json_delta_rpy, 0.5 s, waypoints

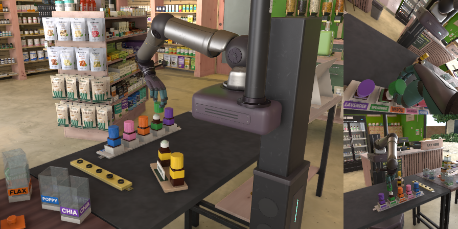R 566 -153 160, 0 0 -100, -96 27 0, 36, tips 15 21 124, 23 72 125, 6 72 125, -10 43 56, -22 42 51. Base. Camera -442 946 582, 62 -73 -30, -76 -65 0

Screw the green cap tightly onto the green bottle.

{"arm": {"position": {"x": 12.2, "y": 5.5, "z": -7.2}, "rotation": {"roll": 0.2, "pitch": 0.0, "yaw": 11.6}, "grip": 0.22, "thumb": {"thumb_x": 0.1, "thumb_y": 10.8, "thumb_z": -2.0}, "index": {"index_x": -0.1, "index_y": -5.1, "index_z": -0.7}, "middle": {"middle_x": -0.1, "middle_y": -6.4, "middle_z": -2.2}, "ring": {"ring_x": -0.3, "ring_y": 0.4, "ring_z": -0.3}, "little": {"little_x": 0.4, "little_y": 0.0, "little_z": 0.0}}, "base": {"forward": -0.2, "left": 0.1, "turn_left": 0.0}}
